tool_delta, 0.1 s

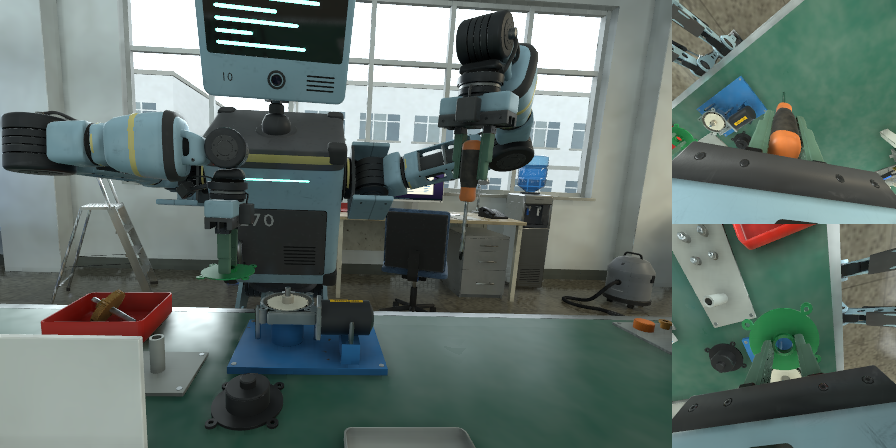R -194 174 611, 0 100 0, -3 0 100, 31. L 225 -11 577, -1 100 1, 72 1 -69, 29. Base. Camera 318, 1 15 99, 100 -4 0

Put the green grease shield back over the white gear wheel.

R444488492500500501470 L500500500500500500471 B500500500
